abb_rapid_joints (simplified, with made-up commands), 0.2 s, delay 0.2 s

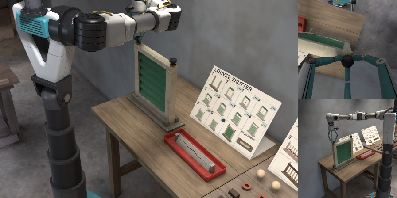R joints 81 18 -79 86 82 -98 15, 626 -7 381, -1 0 -100, 62 78 -1, 28, tips 0 -21 199, 18 11 199, -17 10 199. Torso joints 517. Base. Camera -870 -965 1206, 71 42 -56, 52 -86 0
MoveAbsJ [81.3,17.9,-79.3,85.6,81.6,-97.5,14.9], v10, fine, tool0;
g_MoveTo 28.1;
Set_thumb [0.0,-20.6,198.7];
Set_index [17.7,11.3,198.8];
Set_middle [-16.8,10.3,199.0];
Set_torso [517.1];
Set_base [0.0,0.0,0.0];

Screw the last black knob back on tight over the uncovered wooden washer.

MoveAbsJ [79.6,17.8,-76.6,86.1,79.9,-99.3,75.7], v60, fine, tool0;
g_MoveTo 13.3;
Set_thumb [0.0,-2.8,192.9];
Set_index [-3.9,-2.6,189.9];
Set_middle [5.3,-5.7,189.1];
Set_torso [516.2];
Set_base [0.1,0.1,0.0];
